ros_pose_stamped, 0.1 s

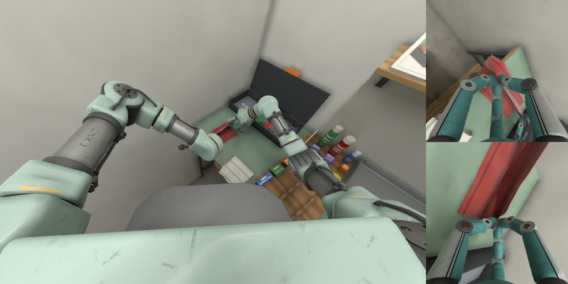R 626 -133 868, 28 53 -80, 67 48 56, 0, tips 0 -8 144, 6 6 143, -5 5 142. L 494 42 875, 56 21 -80, 64 51 58, 0, tips 0 9 145, 5 -5 144, -5 -3 144. Base. Head -3 56. Camera 98 -5 1491, 55 -3 -83, -5 -100 0
right_pose: {position: {x: 0.6257, y: -0.1326, z: 0.8679}, orientation: {x: 0.397, y: 0.861, z: 0.317, w: 0.015}}
right_gripper: {position: 0.0000}
right_thumb: {thumb_x: 0.0000, thumb_y: -0.0081, thumb_z: 0.1435}
right_index: {index_x: 0.0056, index_y: 0.0060, index_z: 0.1432}
right_middle: {middle_x: -0.0052, middle_y: 0.0049, middle_z: 0.1422}
left_pose: {position: {x: 0.4944, y: 0.0421, z: 0.8754}, orientation: {x: 0.438, y: 0.842, z: 0.234, w: 0.211}}
left_gripper: {position: 0.0000}
left_thumb: {thumb_x: 0.0000, thumb_y: 0.0091, thumb_z: 0.1448}
left_index: {index_x: 0.0048, index_y: -0.0047, index_z: 0.1440}
left_middle: {middle_x: -0.0053, middle_y: -0.0032, middle_z: 0.1435}
base: {forward: 0.0000, left: 0.0000, turn_left: 0.000}
head: {pan: -0.052, tilt: 0.979}

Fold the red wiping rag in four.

right_pose: {position: {x: 0.6189, y: -0.1367, z: 0.8568}, orientation: {x: 0.397, y: 0.856, z: 0.332, w: 0.018}}
right_gripper: {position: 0.0189}
right_thumb: {thumb_x: 0.0000, thumb_y: 0.0121, thumb_z: 0.1303}
right_index: {index_x: -0.0184, index_y: -0.0105, index_z: 0.1220}
right_middle: {middle_x: 0.0170, middle_y: -0.0093, middle_z: 0.1230}
left_pose: {position: {x: 0.4872, y: 0.0375, z: 0.8618}, orientation: {x: 0.436, y: 0.836, z: 0.248, w: 0.223}}
left_gripper: {position: 0.0256}
left_thumb: {thumb_x: 0.0000, thumb_y: -0.0138, thumb_z: 0.1298}
left_index: {index_x: -0.0216, index_y: 0.0121, index_z: 0.1205}
left_middle: {middle_x: 0.0209, middle_y: 0.0116, middle_z: 0.1209}
base: {forward: 0.0000, left: -0.0001, turn_left: 0.000}
